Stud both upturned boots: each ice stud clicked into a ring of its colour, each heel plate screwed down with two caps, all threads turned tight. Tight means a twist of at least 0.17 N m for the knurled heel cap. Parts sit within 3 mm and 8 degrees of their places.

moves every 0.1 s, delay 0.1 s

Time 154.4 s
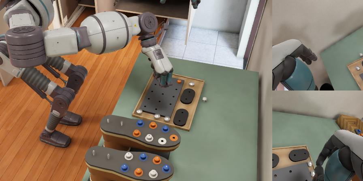C543 R527728499498600499547500412001t524543633i527573635m509554589e415656468 L548679576499600500404499528119t522514652i530370654m506370654e521659694

R524511508496485502500i499507500
R527512508496484503500t500497500
R528513508496483504500
R529513508496483504500
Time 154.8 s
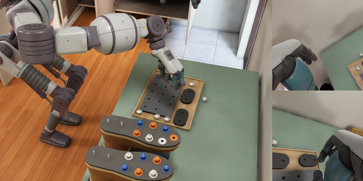C543 R538733502494600492566498425011t524536633i526580635m509555593e424656471 L548679576499600500404499528119t522514652i530370654m506370654e521659694

R528513509496483504500e520505508
R528513509496483504500
R528513509497483504500
R529513508497483504500
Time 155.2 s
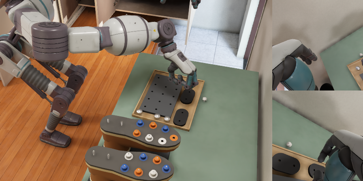C543 R550739506490598485582500443011t524536633i526580635m509555593e433657476 L548679576499600500404499528119t522514652i530370654m506370654e521659694

R528513508497483505500
R528514508497483505500
R529513508497484505500
R529513508498484506500
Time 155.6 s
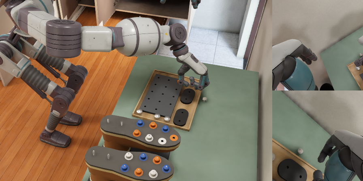C543 R562744508486596478593506465011t524536633i526580635m509555593e444659482 L548679576499600500404499528119t522514652i530370654m506370654e521659694

R528513509498484506500
R528513509498484506500e523512515
R526513508498484506500e523514515
R524511507498486506500e522518514
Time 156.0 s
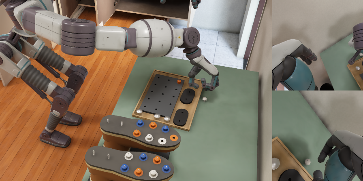C543 R574750512482594471598515487011t524536633i526580635m509555593e454663489 L548679576499600500404499528119t522514652i530370654m506370654e521659694

R519508505499490504500e516519509
R512506504500493503500e509516505
R505502500e503508501
hold
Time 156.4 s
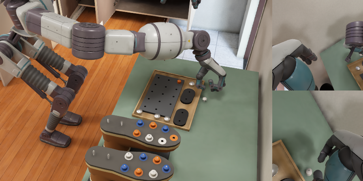C543 R579753513480593468598520498011t524536633i526580635m509555593e459669492 L548679576499600500404499528119t522514652i530370654m506370654e521659694

R500499500
hold
R500501500
R499505499
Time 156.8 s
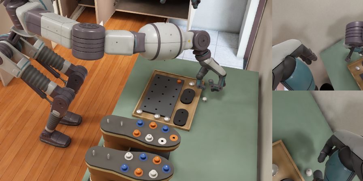C543 R579752513481593469598520498011t524536633i526580635m509555593e459669491 L548679576499600500404499528119t522514652i530370654m506370654e521659694

R498511497499500500500
R498516495
R498519494
R498517494
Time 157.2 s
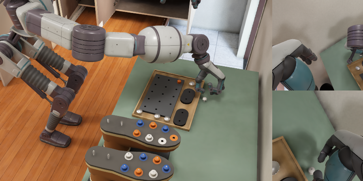C543 R579758511481593468598520498011t524536633i526580635m509555593e459671491 L548679576499600500404499528119t522514652i530370654m506370654e521659694

R497514495t500501500i500499500
R498510497t500505500i500496500
R498509497i500495500
R499505498i501495500
